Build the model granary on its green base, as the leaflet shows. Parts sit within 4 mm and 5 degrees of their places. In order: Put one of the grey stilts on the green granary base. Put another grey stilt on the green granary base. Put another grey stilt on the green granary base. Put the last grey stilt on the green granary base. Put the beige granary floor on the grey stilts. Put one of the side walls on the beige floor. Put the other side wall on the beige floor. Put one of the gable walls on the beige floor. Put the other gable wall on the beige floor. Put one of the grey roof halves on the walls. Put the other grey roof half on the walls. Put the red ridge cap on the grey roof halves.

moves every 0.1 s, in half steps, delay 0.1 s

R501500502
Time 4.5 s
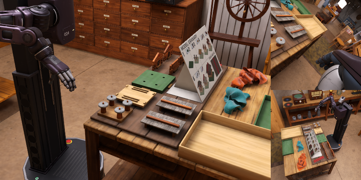C529 R435633493500600500595500467081t513490603i518589604m503590605r489590602l476588586e347584510

hold
Ri501500500r500491501l500498501
Rm501500500r500464495l502480506
Ri502500500m502500500r502446473l505455497
Rr502457456l506449473
Rl503468461
Rl502489471
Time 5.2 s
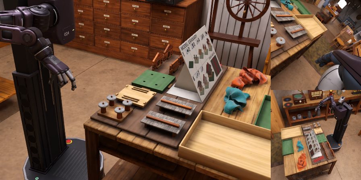C529 R435633493500600500595500467081t513490603i520589604m505590605r491536578l481543583e347584510

Rl501499488
Rr500500496l501500495
R501496502r500501497l500501497
R501486502l500501497e500488500
R504482501r500500499e498480499
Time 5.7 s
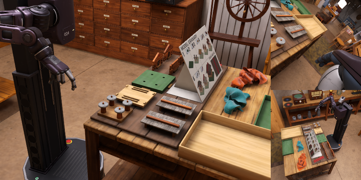C529 R435633493500600500595500467081t513489603i520589604m505590605r491533557l482532552e347584510

R504488501e502486499
R501496502
hold
hold
hold
B499506498
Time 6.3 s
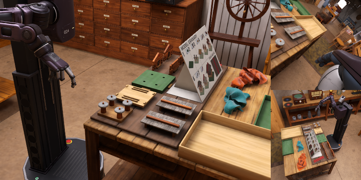C529 R435630493500600500595500467081t513489603i520589604m505590605r491534556l482533550e347581510

B498520493
B496535488
B495546484
B495549483
B496543485
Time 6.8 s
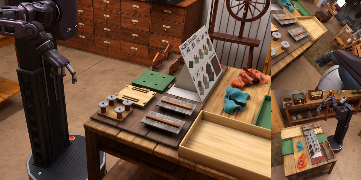C529 R434630505500600500593500464081t513489603i520589604m505590605r491534556l482533550e347581524

B497530490
B499513495
hold
hold
hold
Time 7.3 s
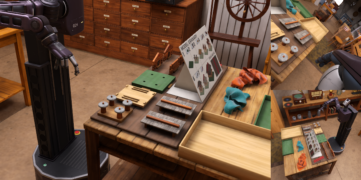C529 R434630517500600500592500461081t513489603i520589604m505590605r491534556l482533550e347581539

hold
hold
hold
hold
hold
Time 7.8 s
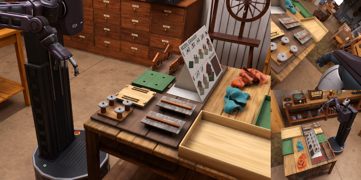C529 R434630517500600500592500461081t513489603i520589604m505590605r491534556l482533550e347581539

hold
hold
R505498505502500499500
R512498509507504496500
R524498517515508490500
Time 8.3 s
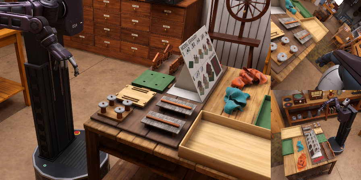C529 R434630517501600501592500461081t513489603i520589604m505590605r491534556l482533550e347581539

R536496526525510484500
R547492533535514478500
R558484540544520474500
R566476547555524471500
R572470550566526470500
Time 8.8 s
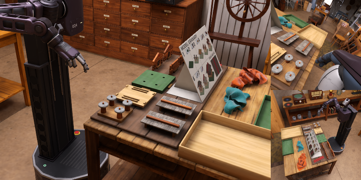C529 R445628525519595527586497450081t513489603i520589604m505590605r491534556l482533550e351583536

R576462549578528471500
R582450549588532472500
R582442542598536474500
R580436536609536477500
R579434523618536484500
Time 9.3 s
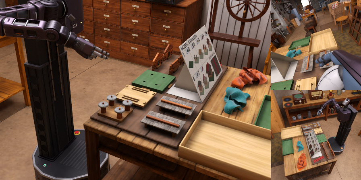C529 R467614539554543572570524433081t513489603i520589604m505590605r491534556l482533550e360587529

R578436508627536488500
R576444493634536494500
R573458482639534500500
R569474473644534503500
R567494466647534506500
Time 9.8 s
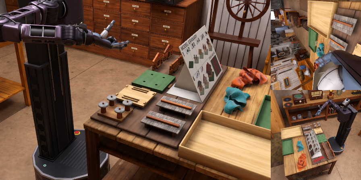C529 R489596539578455544557580480081t513489603i520589604m505590605r491534556l482533550e375591522

R565518467644534509500
R559540472646534512500e568510487
R551558480641536513500e567500491
R542570490637538514500e564500494
R529582499632542517500e557502496
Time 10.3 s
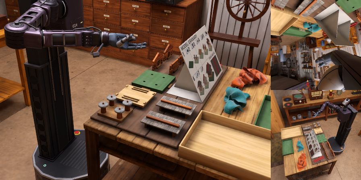C529 R506603527580469449559549564081t513489603i520589604m505590605r491534556l482533550e394595518

R517582507625546519500e550500499
R504576509615550518500e541496501
R493568511606554516500e534496503
R482560512597556516500e526492503
R476550512587556515500e516484500
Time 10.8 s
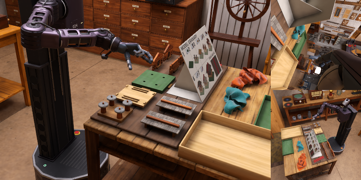C529 R508627527548556432586486549081t513489603i520589604m505590605r491534556l482533550e407595518

R476538512576556512500
R476530514567554512500e512488501
R475526516559552512500e512482501
R479520515549546511500e510486501
R482514514539540510500
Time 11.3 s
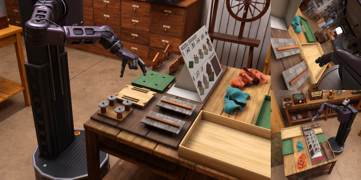C529 R500639531512595473598483486081t513489603i520589604m505590605r491534556l482533550e411591518

R482510512530534510500
R485506510523528508500
R491504510515520504500
R494502507510512503500
hold
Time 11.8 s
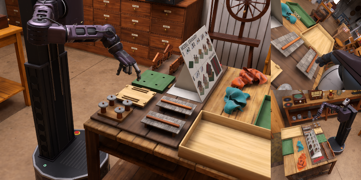C529 R496642535501600498589499455081t513489603i520589604m505590605r491534556l482533550e413591519

hold
hold
hold
R501498504
hold
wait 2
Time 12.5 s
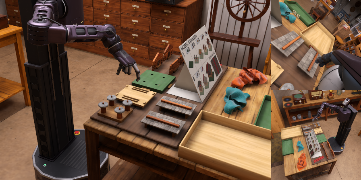C529 R496642535500600500588500453081t513489603i520589604m505590605r491534556l482533550e413591519

R499514504t500509501i500488501m500491500
R499532504t500512501i500486501m500488500e504498499
R499554502t500513501m500488500e508506502
R499568502t500505500m500495500e508522502
R497574503m500499500e508528502
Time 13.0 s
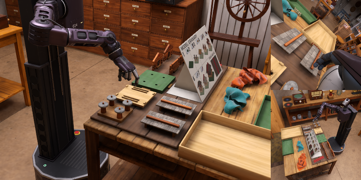C529 R496651535500600500588500453062t513502605i520575605m505577605r491534556l482533550e414591519

R499566504t500508500i500495500m500496500r500500499
R499550504t500501500i500499500m500499500
R499534502t500509500i500496500m500495500
R499516502t500498500i500502500m500499500
hold
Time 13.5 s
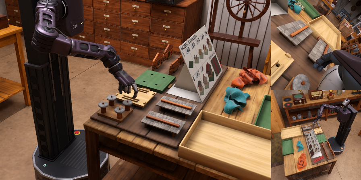C529 R496666535500600500588500453052t513508605i520572605m505574605r491534555l482533550e416598520

Rm500501500
Rm500501500
R499500502
R499512502
R501524504
R501532504
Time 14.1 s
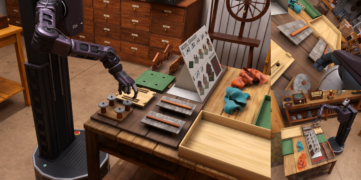C529 R496667535500600500588500453057t513505605i520574605m505574605r491534555l482533550e417599520

R501536502
R499532502
R499524502t500505500i500494500m500494500
R499512504t500502500i500499500m500499500
Rt500510500i500495500m500495499r500500499l500500499
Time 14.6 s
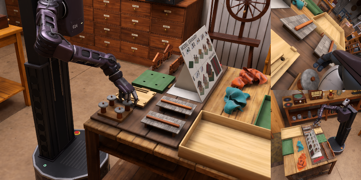C529 R496676535500600500588500453055t513505605i520573605m505573605r491534555l482533550e419603521

R499500502t500504500i500495500m500495500r500500501l500500501
Rt500503500i500495500r500500501l500500501
Rt500503500i500495500m500495501
Rt500505500i500498500m500498500
Rt501514497i499494499m500495498r500500498l500500498
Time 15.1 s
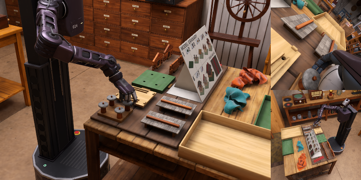C529 R496676535500600500588500453042t513511605i520566605m505566606r492534556l482533550e419604521

Rt502523495i499490498m500491497l501500498
Rt502523494i499489498m500490497r500500497
R499496502t501524494i499486498m500487497l501500498
R499482502r500500498
R501464504r500500498l500500498
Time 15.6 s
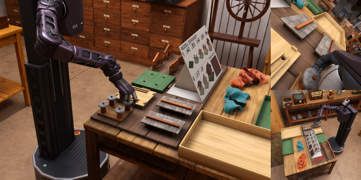C529 R496676535500600500588500453039t513514604i520566605m505566605r492534553l483533548e419604521

R507448519t501522495i499488498m500489497r500500498l500500498
R519442536t501519496i499490498m500491498r500500498e522474504
R538460566t501516497i499491499m500492498r500500498l500500498e552484514
R554484593t501514498i499492499m500493499r500500498e580502527
R561496605t501512498i499493499m500494499r500501498l500501498e593510539
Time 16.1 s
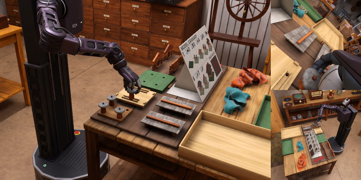C529 R502665546500600500588500453040t512513604i520566605m505565605r492533550l482533545e424599522

R561498607
R559500605t501513498r500501499
R559500607t502516497i499491499m500492498r500501499l500501499e588508565
R559500607t502519497i499490499m500491498e592488576
R559500607t502519496e589472586
